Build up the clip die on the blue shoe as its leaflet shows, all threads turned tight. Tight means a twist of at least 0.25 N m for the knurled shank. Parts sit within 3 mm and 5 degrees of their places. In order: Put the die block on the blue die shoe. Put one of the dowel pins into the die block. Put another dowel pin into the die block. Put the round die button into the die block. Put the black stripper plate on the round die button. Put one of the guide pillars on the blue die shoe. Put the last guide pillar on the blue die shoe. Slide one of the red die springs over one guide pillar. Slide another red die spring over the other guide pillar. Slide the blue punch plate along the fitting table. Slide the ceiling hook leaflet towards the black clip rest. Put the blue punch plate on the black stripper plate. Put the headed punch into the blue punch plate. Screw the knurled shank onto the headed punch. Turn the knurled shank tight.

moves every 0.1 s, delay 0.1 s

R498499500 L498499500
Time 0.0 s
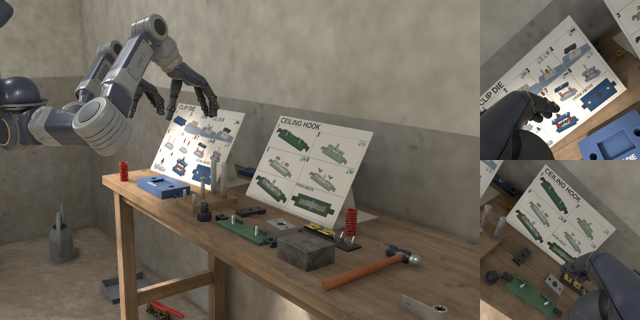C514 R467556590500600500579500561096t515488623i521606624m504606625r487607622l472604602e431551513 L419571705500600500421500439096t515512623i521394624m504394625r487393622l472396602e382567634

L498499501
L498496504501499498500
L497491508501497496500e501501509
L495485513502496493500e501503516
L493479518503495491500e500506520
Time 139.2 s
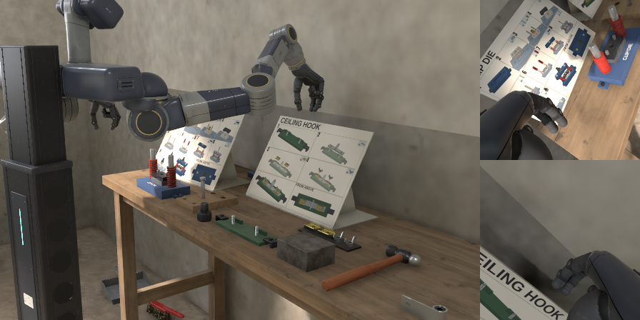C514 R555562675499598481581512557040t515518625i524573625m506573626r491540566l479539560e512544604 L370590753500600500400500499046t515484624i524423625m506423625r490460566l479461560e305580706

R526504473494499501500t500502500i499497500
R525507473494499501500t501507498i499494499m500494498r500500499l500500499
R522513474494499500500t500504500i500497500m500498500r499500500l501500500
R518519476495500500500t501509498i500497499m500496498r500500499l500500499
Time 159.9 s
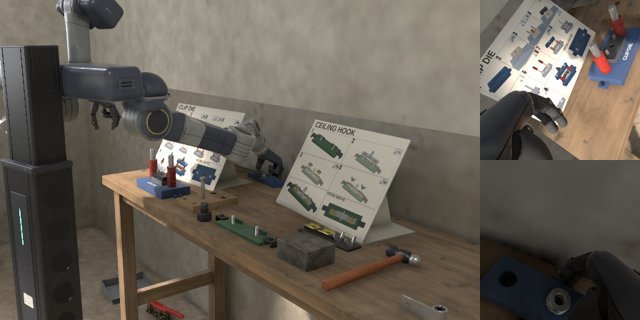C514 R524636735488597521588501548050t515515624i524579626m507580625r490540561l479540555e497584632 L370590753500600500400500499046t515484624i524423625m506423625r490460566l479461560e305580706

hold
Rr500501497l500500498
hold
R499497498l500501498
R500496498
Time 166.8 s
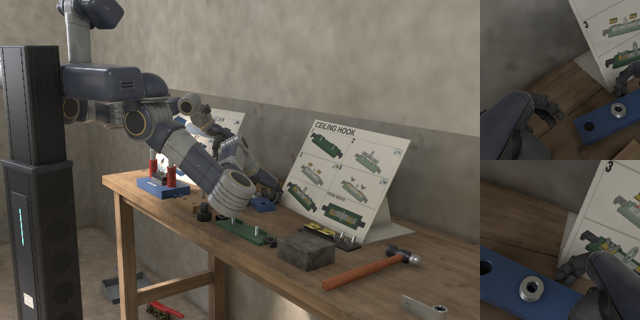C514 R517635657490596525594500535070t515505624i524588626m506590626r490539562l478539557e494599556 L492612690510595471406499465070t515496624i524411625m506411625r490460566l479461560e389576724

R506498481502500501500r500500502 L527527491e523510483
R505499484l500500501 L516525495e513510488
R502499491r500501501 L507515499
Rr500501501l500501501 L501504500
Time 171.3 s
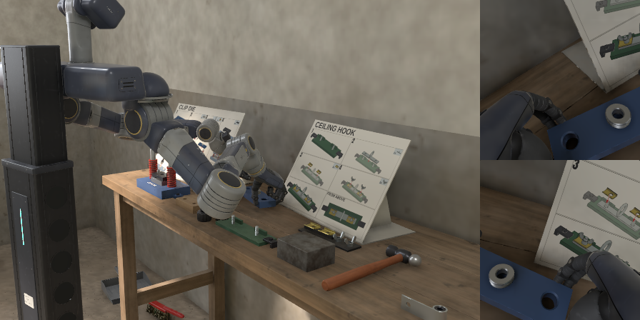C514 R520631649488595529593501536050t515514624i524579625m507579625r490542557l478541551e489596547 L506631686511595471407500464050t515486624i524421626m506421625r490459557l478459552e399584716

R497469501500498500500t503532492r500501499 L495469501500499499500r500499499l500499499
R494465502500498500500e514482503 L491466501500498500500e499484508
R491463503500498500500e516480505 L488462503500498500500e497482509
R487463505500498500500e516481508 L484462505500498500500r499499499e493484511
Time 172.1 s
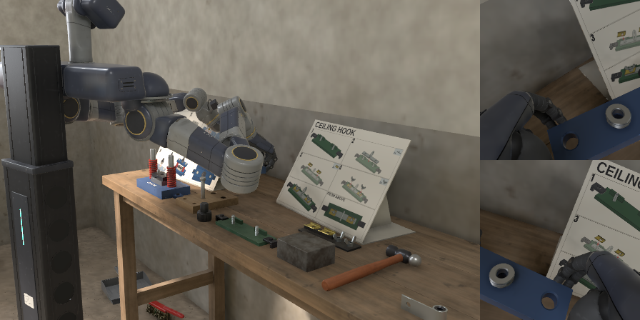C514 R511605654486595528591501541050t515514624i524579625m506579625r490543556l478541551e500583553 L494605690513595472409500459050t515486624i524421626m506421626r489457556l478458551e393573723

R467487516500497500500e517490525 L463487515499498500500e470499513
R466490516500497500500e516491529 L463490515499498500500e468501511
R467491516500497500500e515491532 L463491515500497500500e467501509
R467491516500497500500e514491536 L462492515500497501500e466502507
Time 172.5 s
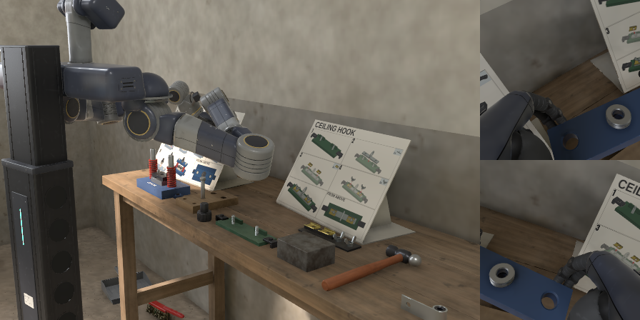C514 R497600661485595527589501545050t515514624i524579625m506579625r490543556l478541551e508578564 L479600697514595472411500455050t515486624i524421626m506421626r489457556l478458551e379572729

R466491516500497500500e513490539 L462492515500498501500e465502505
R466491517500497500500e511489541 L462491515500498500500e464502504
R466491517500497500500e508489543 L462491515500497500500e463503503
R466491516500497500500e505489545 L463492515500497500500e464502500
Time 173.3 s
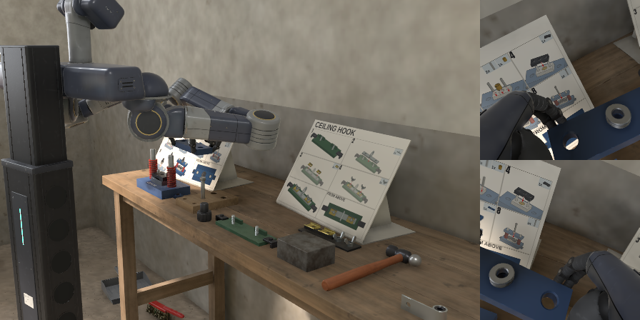C514 R468595676483595526585501553050t515514624i524579625m507579625r490543556l478541551e514568601 L447595711516595474415500448050t515486624i524421626m506421626r489457556l478458551e346574730

R467491515500498501500e490469537 L464491514500498500500e465504489
R467492516500497501500e486476536 L464492515500497500500e466505487
R468494515501497500500e483487536 L464494514e468506485
R470497514501498500500e483489534 L467497513500498500500e471507484
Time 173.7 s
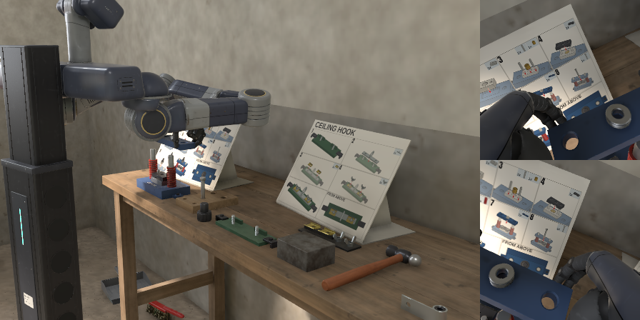C514 R453593684482595525583501556050t515514624i524579625m507579625r490543556l478541551e509555619 L430593717517595475417500444050t515486624i524421626m506421626r489457556l478458551e330577725

R473501512500498500500e483483527 L471501512e476508484
R481506508e488488518 L479506508500499501500e481509487
R489509503e493499510 L488509503e488510490
R496505500e498503503 L496505500e497505496
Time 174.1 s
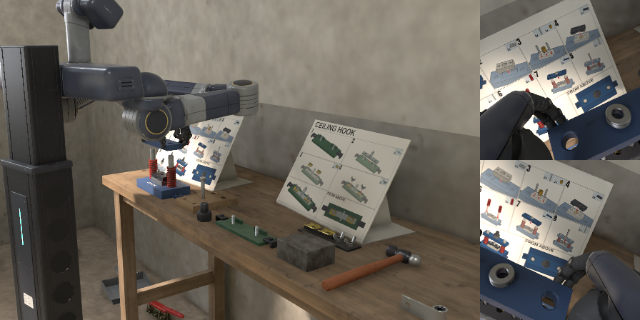C514 R442595689482595524582501558050t515514624i524579625m507579625r490543556l478541551e502550632 L419595722517595475418500442050t515486624i524421626m506421626r489457556l478458551e319581717

Re501501499 Le499501499
L500496498500500500500
hold
hold
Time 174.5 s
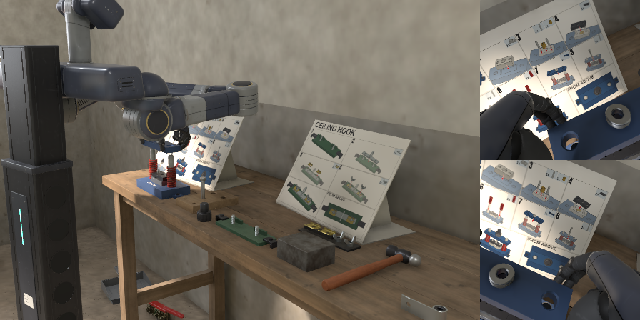C514 R442597690481595524582501558050t515514624i524579625m507579625r490543556l478541551e501550633 L419597723517595475418499442050t515486624i524421626m506421626r489457556l478458551e318583716

hold
R501497497 L500497498
hold
hold
L500497498
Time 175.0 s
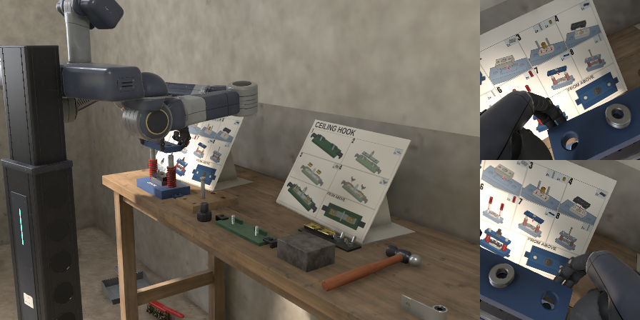C514 R442597690481595524582501558050t515514624i524579625m507579625r490543556l478541551e501550633 L419597723517595475418499442050t515486625i524421626m506421626r489457556l478458551e318583716

hold
hold
R501501497 L500500498
R502504497501499500500 L501503498500499500500
R502505497 L501504498
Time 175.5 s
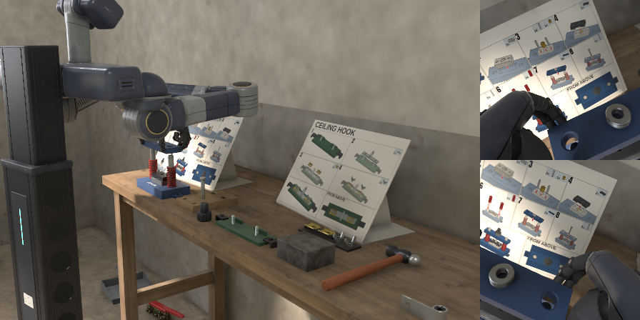C514 R442598689481595524582501558050t515514624i524579625m507579625r490543556l478541551e501551633 L419598722517595474418499442050t515486625i524421626m506421626r489457556l478458551e318583716

R501503498 L500503499
R500503498 L499503499
R500504498 L499504499
R500506497 L499506498
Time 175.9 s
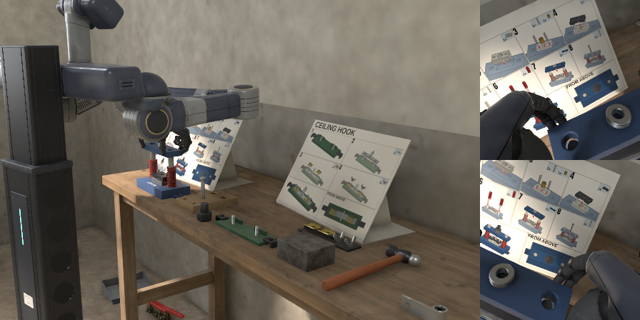C514 R442601690481595525581501558050t515514624i524579625m507579625r490543556l478541551e502553632 L419601722518595475419499442050t515486625i524421626m506421626r489457556l478458551e317586714

R500508497e500503500 L500508498e498504497
R500509498e500503500 L500508499e498505497
R500509498e500504500 L499508499t504467492m500517495r500499500e500506497
R500509498e500505500 L499509498e499506496
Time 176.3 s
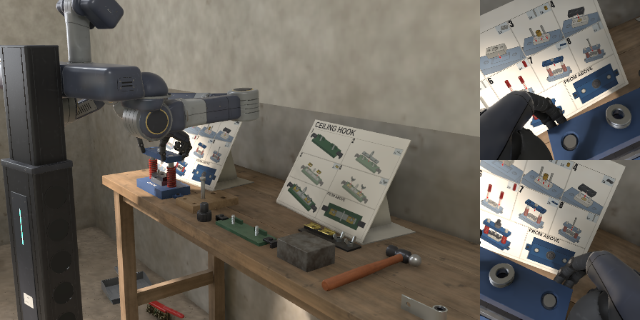C514 R442606689481595525581501558050t515514624i524579625m507579625r490543556l478541551e502554632 L419606722518595475419499442050t515486625i524421626m506421626r489457556l478458551e317588713

R500508497e500505500 L500509498e499505497
R500505497e500504500 L500505499e499504498
R500503498e500502499 L500502499e500501500
Re500500499 Le502498502
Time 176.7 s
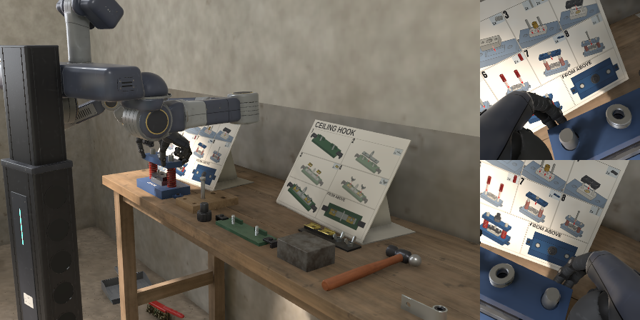C514 R442610689481595525581501558050t515514624i524579625m507579625r490543556l478541551e502557633 L419610722518595474419499442050t515486625i524421626m507421625r490457556l478458551e316591711

hold
hold
R500500498t502525495i498488499m500487497 L500499498t503475495i499513498m499513497
R500499498t501509499i499496500m500495499 Lt501491499i499504499m500504499
Rt500499500i500501500m500501500 L499498498t500501500i500499500m500499500
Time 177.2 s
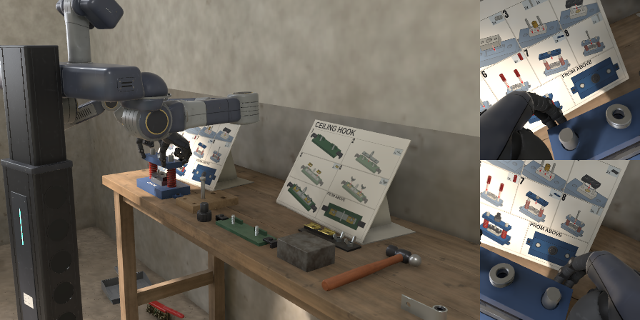C514 R442610689481595525581501558050t515514624i524580625m507580625r490543556l478541551e502557633 L419610722518595475419500442050t515487625i524421626m506421626r490457556l478458551e316591711

R500498498t500498500i501502500m500502500 Lt500502500i500498500m500498500
Rt500497500i500503500m500503500 L500497498t500503500i500497500m500497500
R500498498t500496500i500504500m500504500 Lt500504500i500496500m500496500
R500498499t500490500i500509500m500509500r500500503l500500503 L500498499t500509500i500490500m500490500r500502504l501502502
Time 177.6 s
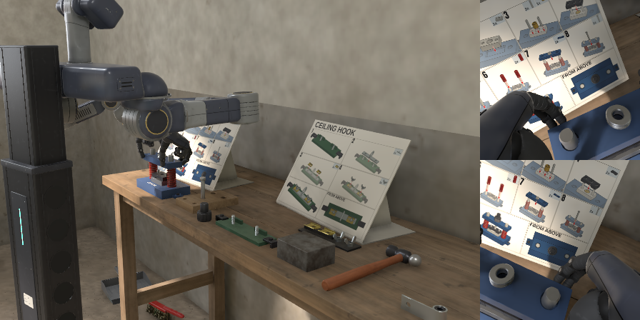C514 R442610689481595525581501558057t515511624i524583625m507583625r490543556l478541551e502557633 L419610722518595475419499442057t515490625i524418625m507418626r490457556l478458551e316590711

R500495499t500493500i500506500m500506500r500499504l500499503 L500496499t500507500i500493500m500494500l501503503
R500482499r500498507l501498506 L500482499t500503500i500497500r500502507l500501504
R502470497500499500500t499500500r500499504l500499503e501484495 L498468501501500500500r500500504l500500504
R510474488498494498500t500501500r500501503e511483480 L486467512502501501500r500500504
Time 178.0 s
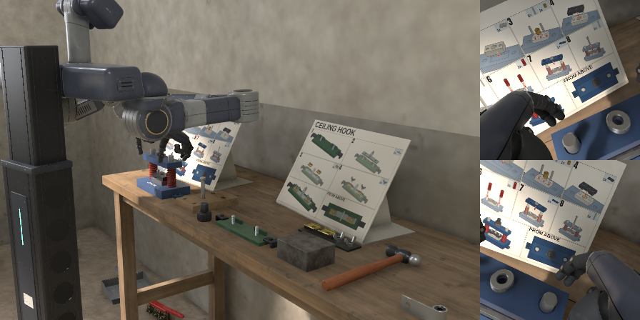C514 R442604689481595525581501559071t515503624i524590625m507589625r490541562l479540556e502556632 L419604723518595475419500442071t515497625i524410626m507411626r490459562l478461555e317589712

R519487479496489497500r500500502l500500502e520491463 L473474523504503503500
R522498476495486496500r500499503 L466481530505504504500r500500502l501500502
R521503477495484495500 L463487533506504504500r500500502
R520505479495483494500l500500501 L462490534507505504500l500500502e485493490
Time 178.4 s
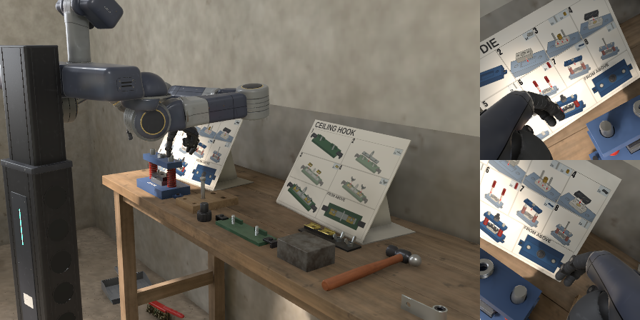C514 R451600681483597516570501572070t515504624i524590625m507589625r490540565l478540558e509551619 L407594734512597480416500445070t515496625i524411626m507411626r490459565l479461558e312581712

R519506480495483494500 L462491535507505504500r500501501e487491492
R518507480496484494500l501500501 L462491535507505504500e491493494
R519507480497484493500 L462491534508505504500e493493495
R519507478497483493500 L462491533508504504500e493490496
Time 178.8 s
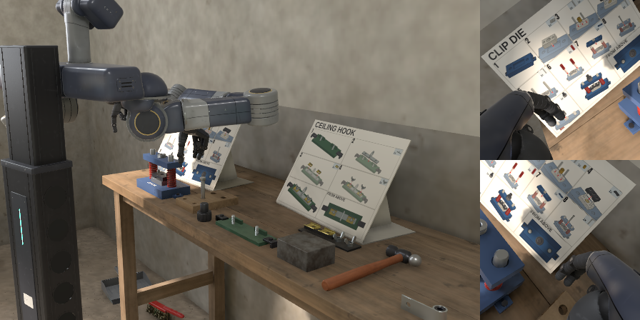C514 R459603672489599506549500587070t515504624i524590625m507589625r490540566l479540559e514552600 L389590750506599490412500452070t515496625i524411626m507411626r490460566l478461559e307578708

R519509478497484494500 L463493533507504504500
R518512479497486494500 L468497529505503503500
R517513482498489495500e495504462 L475502522504502502500
R510508489e496500477 L486502512
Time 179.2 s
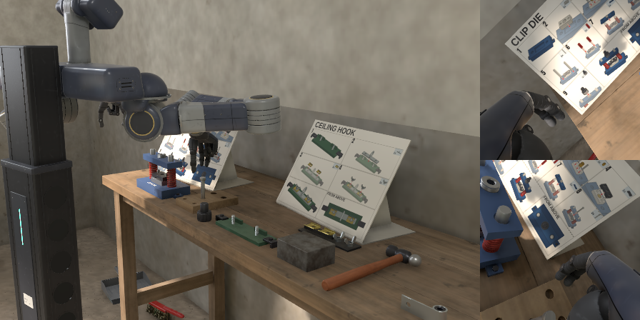C514 R468608663498600500528501596070t515504624i524590625m507589625r490540566l479540559e514554580 L374589764501600499410500457070t515496625i524411626m507411626r490460566l478461559e305576707

R503502495500498499500e498500493
hold
hold
hold
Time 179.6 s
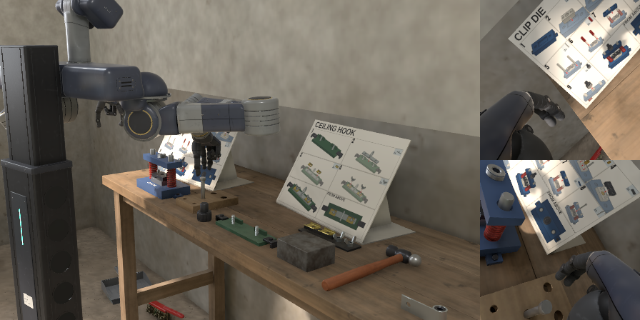C514 R470609661500600499525501597070t515504624i524590625m507589625r490540566l479540559e513555574 L372589766500600500410500457070t515496625i524411626m507411626r490460566l478461559e304576706

hold
R499502499t500508500i500492500m500492500
R499506499t500512500i500488500m500488500
R499507500t500511500i500488500m500488500
R500506500t500510500i500489500m500489500
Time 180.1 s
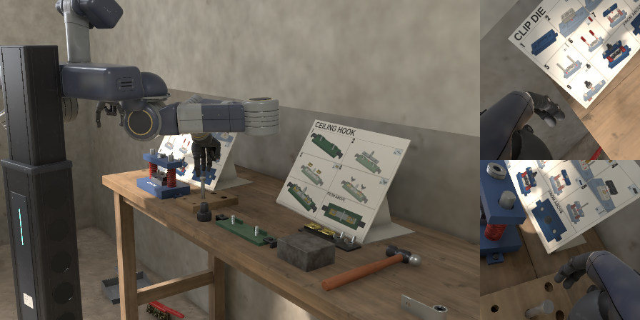C514 R470611661500600499525501597052t515513625i524580626m507580625r490540566l479540559e513556574 L372589766500600500410500457070t515496625i524411626m507411626r490460566l478461559e304576706

R500506499t500508500i500495500m500495500
R500507498t500502500i500496500m500496500
R500507498i500499500m500499500
R500506499t500504499i500496499m500496499
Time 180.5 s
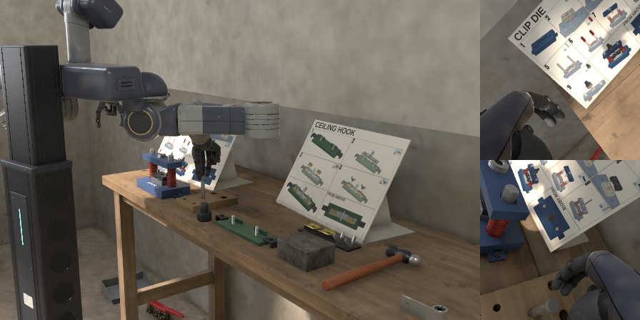C514 R470614661500600499525501597037t515521625i524573626m507573625r490540566l479540559e513558574 L372589766500600500410500457070t515496625i524411626m507411626r490460566l478461559e304576706

Rt500502500i500499500m500499500
Rt500505499i500498499m500498499
R500500499t499500500i500501500m500501500
Rt500499500
Rt500502501i500498501m500497501
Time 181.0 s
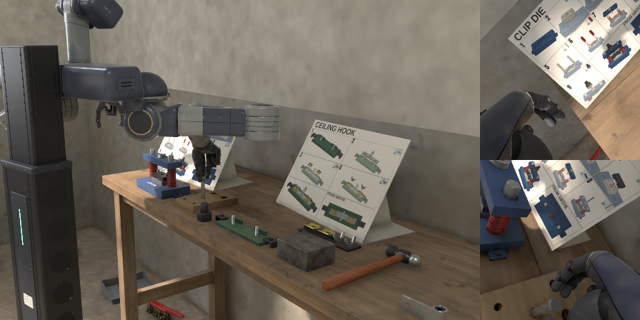C514 R470615661500600499525501597031t515524624i524570625m507570625r490540566l479540559e513559574 L372589766500600500410500457070t515496625i524411626m507411626r490460566l478461559e304576706

Rt500504500i500496500
Rt500505500i500495500m500495500
Rt500505500i500495500m500494500
Rt500504500i500496500m500495500
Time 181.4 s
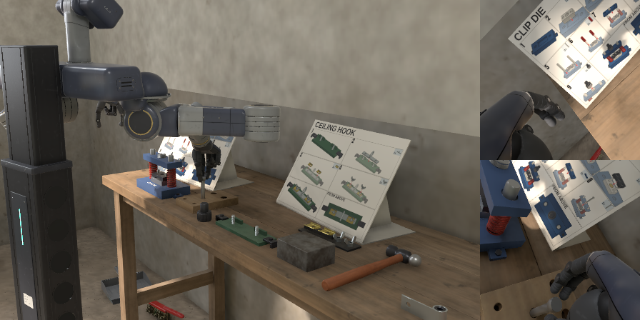C514 R470615661500600499525501597023t515527624i524566625m507566625r490540566l479540559e513559574 L372589766500600500410500457070t515496625i524411626m507411626r490460566l478461559e304576706

Rt500504500i500495500m500495500
Rt500504500i500495500m500494500
Rt500504500i500495500m500494500
Rt499500500i500495500m500500499
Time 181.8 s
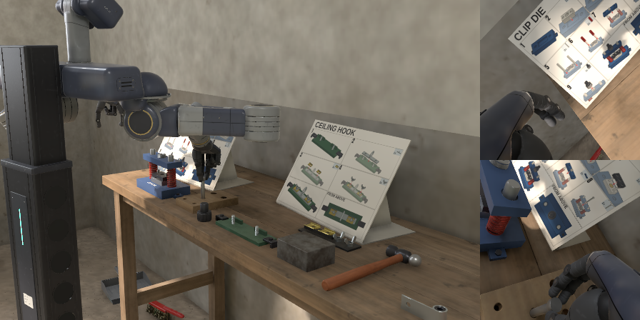C514 R470615661500600499525501597014t515531625i524560626m507560626r490540566l479540559e513559574 L372589766500600500410500457070t515496625i524411626m507411626r490460566l478461559e304576706

Rt500503499i500499500m499498499
Rt500509498i499498499m499495498r500500499
Rt501513496i499496498m499493497r500500497l500500497
R500499499
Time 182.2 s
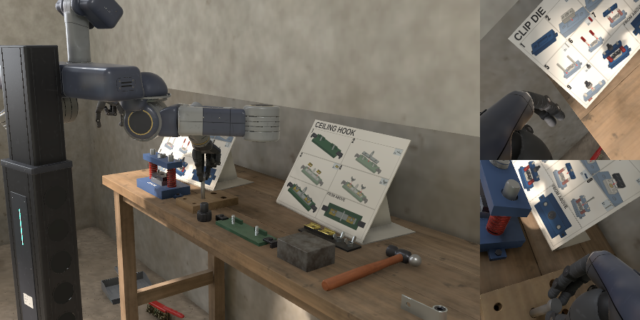C514 R470615661500600499525501597012t515532625i524559626m506559626r490540565l479540559e513559574 L372589766500600500410500457070t515496625i524411626m507411626r490460566l478461559e304576706

R500494499t501511497r500500497
R500487499r500500497l501501498
R499477499m500493498l501501498e499483501
R499467500r500500497l500500498e499477500
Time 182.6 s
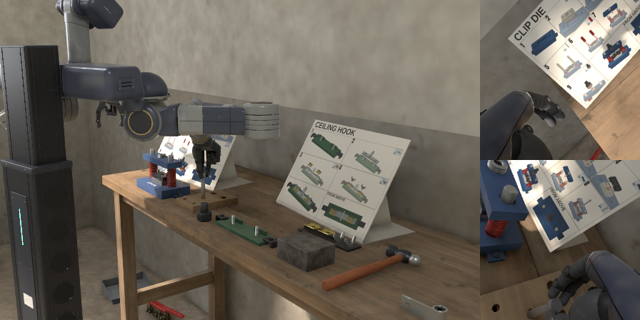C514 R470612661500600499525501597011t515532624i524558625m506559625r490540561l479540555e513558574 L372589766500600500410500457070t515496625i524411626m507411626r490460566l478461559e304576706

R497458502t501512496i498495498l500500498e498474504 L499499499
R494453506t501514496i498494498m500492496r500501497l500500498e500482515
R488453513t501515495i499493498m500491496l500501498e505496533
R482458519i499493498l500501498e505499549
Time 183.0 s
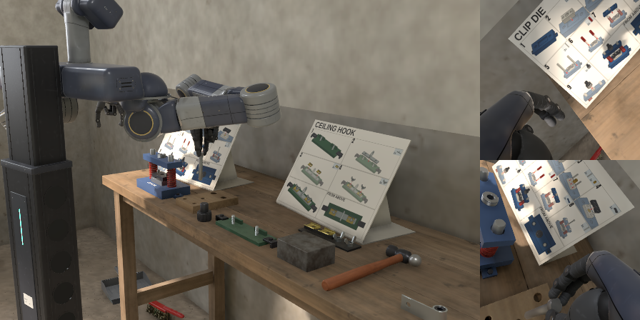C514 R468593664500600500525500597011t515532624i523558625m506558626r490541558l479541553e513548577 L372589766500600500410500457070t515496625i524411626m507411626r490460566l478461559e304576706

R476469527r499501499e501499563
R470479533e494490566
R467487536
R466491537r500501499
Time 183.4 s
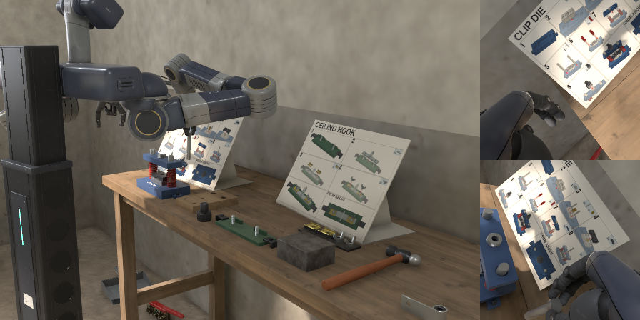C514 R456580677500600499525501597010t515533624i524558625m506558626r490542557l478541551e513546602 L372589766500600500410500457070t515496625i524411626m507411626r490460566l478461559e304576706

R466492536
R467493536e475486547
R467495537e472488543
R468498536e471493540
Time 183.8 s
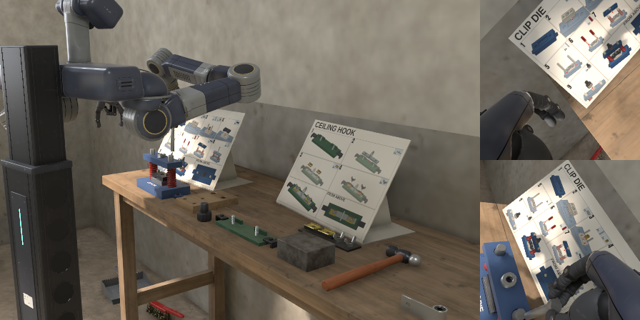C514 R441577694500600499525501597010t515533624i524558625m506558626r490542556l478541551e503539626 L372589766500600500410500457070t515496625i524411626m507411626r490460566l478461559e304576706

R474507528e477501531
R482514519e485506521
R492510509
R499503501
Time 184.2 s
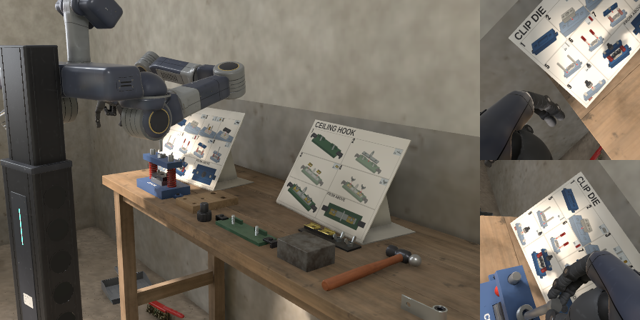C514 R430581706500600499525501597010t515533624i524558625m506558626r490542556l478541551e493538640 L371589767500600500410500457070t515496625i524411626m507411626r490460566l478461559e304576706

Rt500514496r500501499
hold
hold
hold
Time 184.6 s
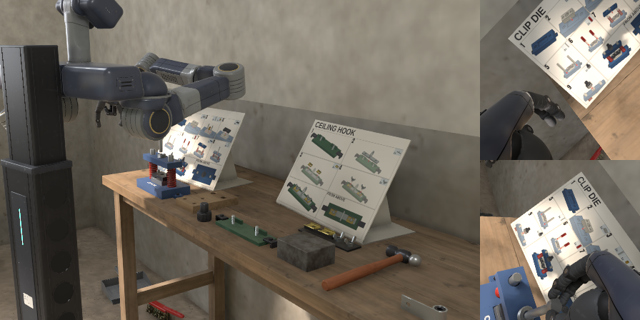C514 R431581706500600499525501597011t515532624i524558625m506558626r490543556l478541551e492538640 L372589766500600500410500457070t515496625i524411626m507411626r490460566l478461559e304576706

R500500500501500500500
R501501500501500499500
R501501499
hold
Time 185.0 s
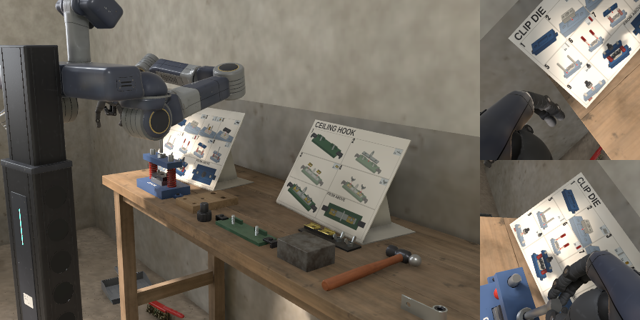C514 R431582706501600500525500597011t515532624i524558625m506558626r490543556l478541551e492539641 L372589766500600500410500457070t515496625i524411626m507411626r490460566l478461559e304576706

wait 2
R501500499
R501501499
R501502499
R500504498
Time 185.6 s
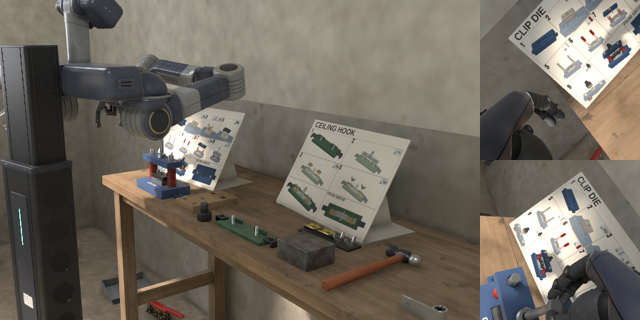C514 R431583706501600500525500597011t515532624i524558625m506558626r490543556l478541551e492539641 L372589766500600500410500457070t515496625i524411626m507411626r490460566l478461559e304576706

R500507498
R500514498
R500522499
R500526499e501510502
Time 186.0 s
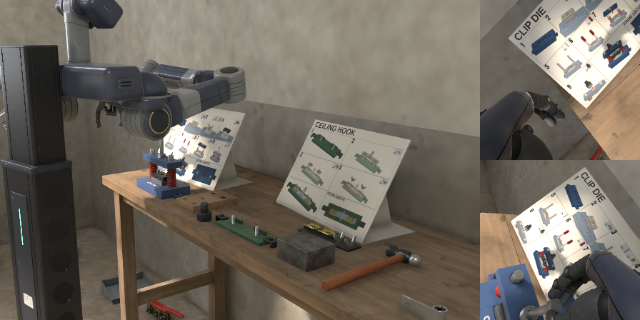C514 R431588706501600500525500597011t515532624i524558625m506558626r490543556l478541551e493541641 L372589766500600500410500457070t515496625i524411626m507411626r490460566l478461559e304576706

R500526498
R500526498
R500524499t499511497i499496498m500494497
R501516499
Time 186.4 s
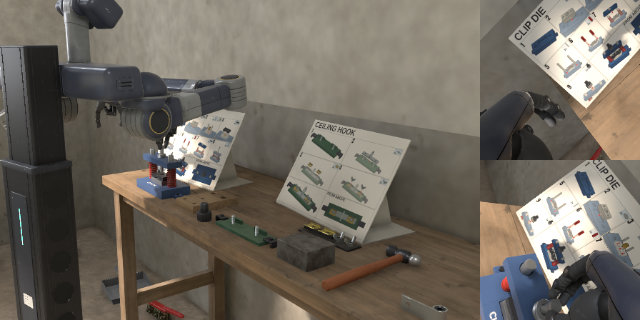C514 R431600706501600500525500597011t515532624i524558625m506558626r490543556l478541551e493546642 L372589766500600500410500457070t515496625i524411626m507411626r490460566l478461559e304576706

R501508499
hold
Rt500514496i499495499m499493497
Rt500515496m499492497
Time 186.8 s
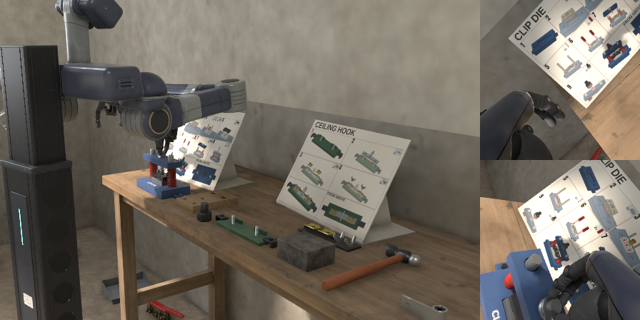C514 R431603706501600500525500597011t515532625i524558625m507558626r490543556l478541551e494549642 L372589766500600500410500457070t515496625i524411626m507411626r490460566l478461559e304576706

Rt500514496m500493497
Rt500511497i499496499m500495498
Rt500504499i500499499m500498499
R500499499t500499500i500501500m500501500
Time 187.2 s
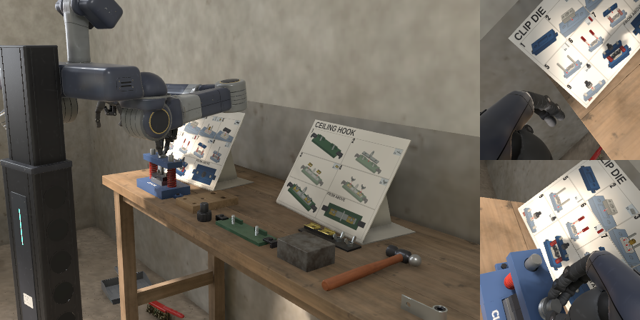C514 R431603706501600500525500597011t515532625i524558625m506558626r490543556l478541551e494549642 L372589766500600500410500457070t515496625i524411626m507411626r490460566l478461559e304576706

Rt500498500i500502500m500502500
R500498498t500497500i500504500m500504500
Rt500496500i500504500m500505500
R501496497t500490499i500512500m500513500r500498504l500500503
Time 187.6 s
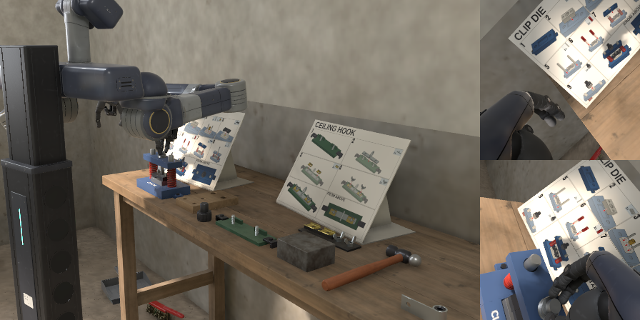C514 R431603706501600500525500597018t515528625i524561625m506561626r490543556l478541551e494549642 L372589766500600500410500457070t515496625i524411626m507411626r490460566l478461559e304576706

R503489493500497500500t500483499i500518500m500518499l500499503e505492493
R506483487500494500500i500518500m500517500r500498507l501498506
R509487480501489500500t500492500m500510500l500499503
R512494475500485500500r500500504l500500503
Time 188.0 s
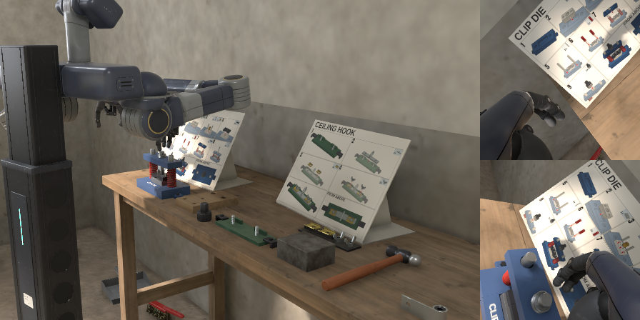C514 R433598703501600500519499598053t515512624i524580625m506581625r490540562l479540556e496546639 L372589766500600500410500457070t515496625i524411626m507411626r490460566l478461559e304576706

R514498473499483500500r500500502l500500502
R513500474500482501500r500500502e522508463
R512501476500482501500e519508463
R512501476500482500500r500500501l501500501
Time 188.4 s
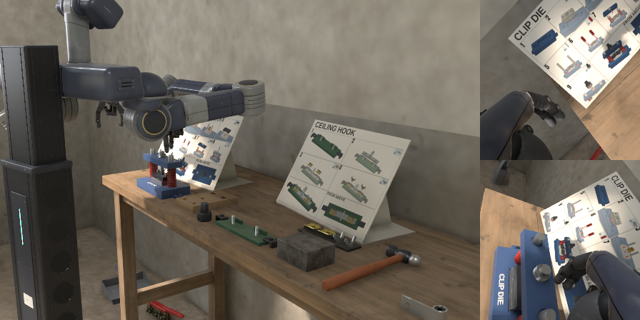C514 R439598692500600501492499600057t515511624i524583625m506583626r490540565l478540558e506549624 L372589766500600500410500457070t515496625i524411626m507411626r490460566l478461559e304576706

R511501477500483500500
R511501477499483500500l500499501
R512501477499482500500
R511501478500482500500
